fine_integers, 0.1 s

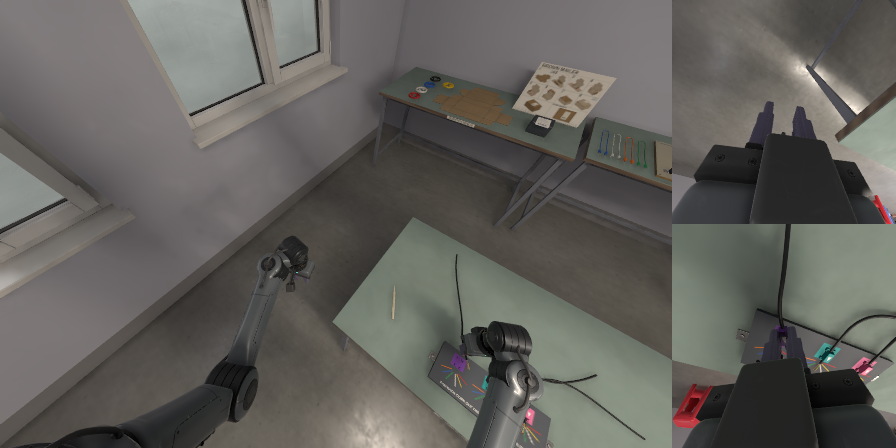R 450 -333 67, 0 0 -100, 24 -97 0, 12. L 499 252 68, 0 0 -100, 1 -100 0, 30. Base. Camera 229 24 866, 55 19 -81, 33 -94 0
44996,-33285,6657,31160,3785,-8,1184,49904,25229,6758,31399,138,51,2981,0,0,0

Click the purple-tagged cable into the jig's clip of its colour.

43383,-33214,6657,31374,-999,-14,0,49898,25213,6754,31400,137,56,2981,4,0,0
